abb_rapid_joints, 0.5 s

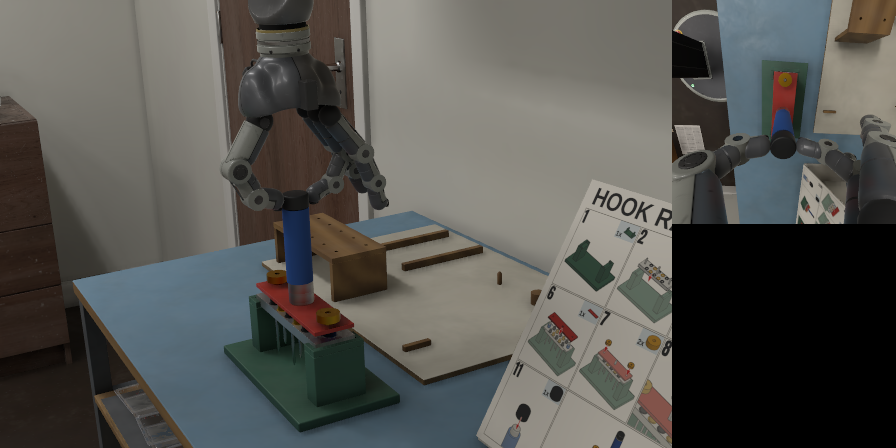R joints -26 29 -62 116 16 63 -66, 485 -197 226, 1 0 -100, 100 -8 1, 29, tips 0 -28 157, 30 106 172, 0 25 160, -30 94 176. Torso joints 772. Base. Camera -24 -1138 540, 49 82 -31, 85 -53 -5
MoveAbsJ [-26.0,29.5,-62.0,115.7,16.2,63.1,-66.0], vmax, fine, tool0;
g_MoveTo 29.5;
Set_thumb [0.0,-28.2,157.4];
Set_index [30.3,105.6,171.7];
Set_middle [0.0,24.6,160.3];
Set_ring [-30.3,94.3,175.8];
Set_torso [772.0];
Set_base [0.0,0.0,0.0];

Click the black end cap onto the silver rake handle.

g_MoveTo 50.5;
Set_thumb [0.0,-37.8,159.2];
Set_index [30.3,119.4,161.6];
Set_middle [0.0,35.9,161.8];
Set_ring [-30.3,118.2,162.4];
